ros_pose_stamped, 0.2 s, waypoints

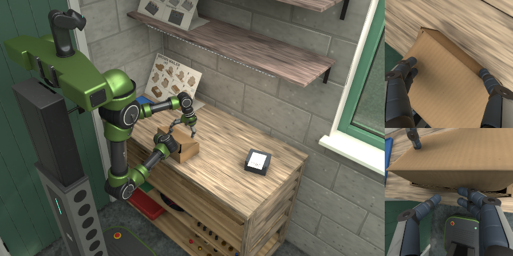R 462 -46 954, 51 32 -80, 15 -95 -29, 31, tips 0 -24 145, 12 24 147, -12 23 146. L 607 -33 956, -13 37 -92, 38 -84 -39, 121, tips 0 70 145, 12 -68 147, -12 -69 147. Camera -544 -1165 2274, 58 53 -62, 67 -74 0
right_pose: {position: {x: 0.4625, y: -0.0457, z: 0.9536}, orientation: {x: -0.948, y: -0.031, z: -0.274, w: 0.162}}
right_gripper: {position: 0.0307}
right_thumb: {thumb_x: 0.0000, thumb_y: -0.0240, thumb_z: 0.1455}
right_index: {index_x: 0.0115, index_y: 0.0242, index_z: 0.1471}
right_middle: {middle_x: -0.0115, middle_y: 0.0233, middle_z: 0.1464}
left_pose: {position: {x: 0.6068, y: -0.0327, z: 0.9556}, orientation: {x: -0.958, y: -0.206, z: 0.027, w: 0.199}}
left_gripper: {position: 0.1208}
left_thumb: {thumb_x: 0.0000, thumb_y: 0.0695, thumb_z: 0.1449}
left_index: {index_x: 0.0115, index_y: -0.0680, index_z: 0.1466}
left_middle: {middle_x: -0.0115, middle_y: -0.0688, middle_z: 0.1468}

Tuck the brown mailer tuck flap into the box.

right_pose: {position: {x: 0.4632, y: -0.0459, z: 0.9539}, orientation: {x: -0.947, y: -0.031, z: -0.274, w: 0.162}}
right_gripper: {position: 0.0310}
right_thumb: {thumb_x: 0.0000, thumb_y: -0.0232, thumb_z: 0.1453}
right_index: {index_x: 0.0115, index_y: 0.0258, index_z: 0.1476}
right_middle: {middle_x: -0.0115, middle_y: 0.0230, middle_z: 0.1463}
left_pose: {position: {x: 0.6028, y: -0.0313, z: 0.9503}, orientation: {x: -0.961, y: -0.220, z: 0.021, w: 0.168}}
left_gripper: {position: 0.1203}
left_thumb: {thumb_x: 0.0000, thumb_y: 0.0692, thumb_z: 0.1453}
left_index: {index_x: 0.0115, index_y: -0.0676, index_z: 0.1466}
left_middle: {middle_x: -0.0115, middle_y: -0.0684, middle_z: 0.1470}
